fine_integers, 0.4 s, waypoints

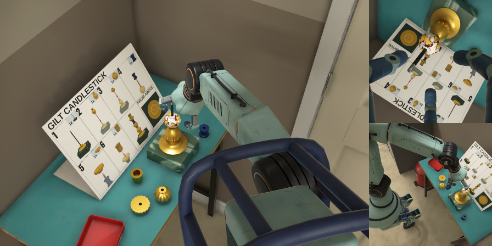R 382 -270 268, 39 -25 -89, 10 97 -23, 68, tips 0 -42 146, 36 21 146, -36 21 146. Base. Camera 1 430 1144, 30 -57 -76, -89 -47 0
38207,-26970,26784,708,27088,-3408,6765,0,-4187,14644,3630,2102,14632,-3606,2087,14622,0,0,0

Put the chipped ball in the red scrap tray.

42539,-29809,17089,705,27094,-3400,6722,0,-4218,14639,3633,2114,14626,-3614,2093,14616,3,5,1
